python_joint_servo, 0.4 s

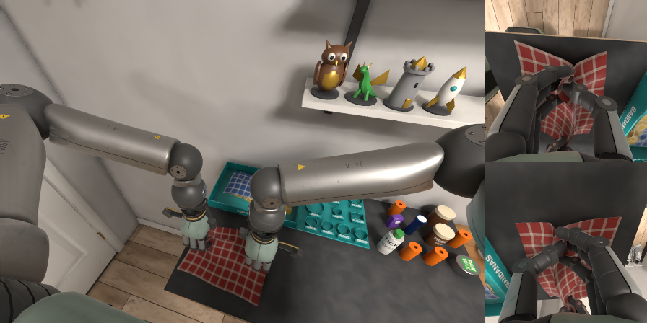R joints 96 0 -110 108 -69 0 17, 370 54 51, -2 0 -100, -100 0 2, 0, tips 0 -9 143, 23 -5 143, 0 7 147, -23 -6 143. L joints 100 50 -120 131 -69 -8 -13, 373 232 49, -1 0 -100, 100 -1 -1, 0, tips 0 5 142, 23 -2 144, 0 -12 147, -23 -2 144. Torso joints 792. Base. Camera 133 28 653, 69 22 -69, 31 -95 0
right.servo_j([1.671, 0.008, -1.913, 1.888, -1.208, 0.002, 0.289])
right.gripper.move(0.000)
right.move_thumb(0.000, -0.009, 0.143)
right.move_index(0.023, -0.005, 0.143)
right.move_middle(0.000, 0.007, 0.147)
right.move_ring(-0.023, -0.006, 0.143)
left.servo_j([1.746, 0.878, -2.086, 2.285, -1.208, -0.147, -0.227])
left.gripper.move(0.000)
left.move_thumb(0.000, 0.005, 0.142)
left.move_index(0.023, -0.002, 0.144)
left.move_middle(0.000, -0.012, 0.147)
left.move_ring(-0.023, -0.002, 0.144)
torso.move(0.792)
base.move(0.000, 0.000, 0.000)

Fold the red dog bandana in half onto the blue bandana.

right.servo_j([1.763, 0.012, -1.882, 1.946, -1.222, 0.047, 0.342])
right.move_thumb(0.000, 0.002, 0.138)
right.move_middle(0.000, -0.004, 0.142)
right.move_ring(-0.023, -0.007, 0.143)
left.servo_j([1.830, 0.900, -2.043, 2.351, -1.263, -0.093, -0.173])
left.move_thumb(0.000, -0.004, 0.138)
left.move_index(0.023, -0.001, 0.144)
left.move_middle(0.000, 0.000, 0.143)
left.move_ring(-0.023, 0.000, 0.143)
torso.move(0.788)
